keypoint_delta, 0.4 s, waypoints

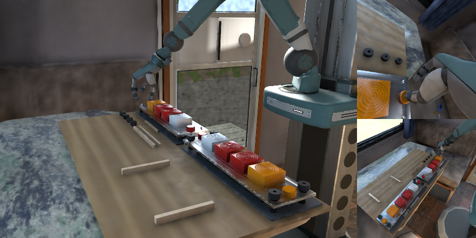R -132 293 1216, 0 100 0, -99 0 13, 19, tips 15 23 124, 15 70 125, 6 43 74. Base. Camera 681, 0 30 95, 100 0 0

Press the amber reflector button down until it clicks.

R501515500495500500504500499t500500500i500500500m500501500 B500500500
